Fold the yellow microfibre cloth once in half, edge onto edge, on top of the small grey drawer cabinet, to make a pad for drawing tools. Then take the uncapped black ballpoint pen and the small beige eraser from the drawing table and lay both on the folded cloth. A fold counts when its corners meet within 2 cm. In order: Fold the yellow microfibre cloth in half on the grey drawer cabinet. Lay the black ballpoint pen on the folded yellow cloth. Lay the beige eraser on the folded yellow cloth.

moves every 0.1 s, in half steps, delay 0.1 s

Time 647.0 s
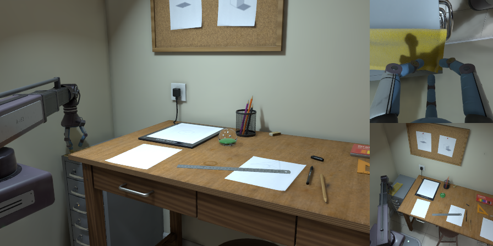C513 R366608620500600500406500466037t500474646i523513646m477513647e367546594

hold
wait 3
R500494500e500494500
R500482500e500482500
R500466500e500466500
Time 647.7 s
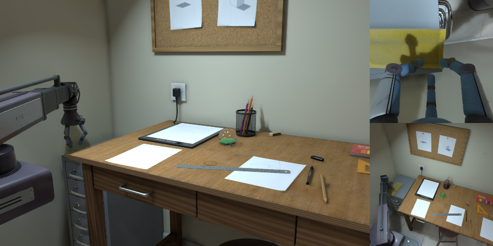C513 R366606620500600500406500466037t500474646i523513646m477513647e367545594

R500448500e500452500
R500434500e500442500
R500422500e500438500
R500420500e500436500
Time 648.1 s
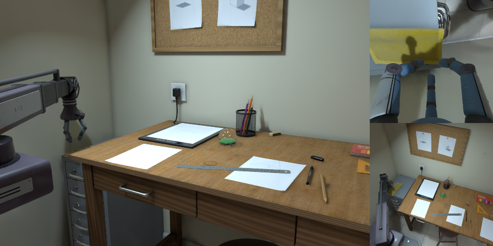C513 R366599620500600500406500466037t500474646i523513646m477513647e367539594

R500422500e500436500
R500420500e500436500
R500422500e500436500
R500422500e500436500
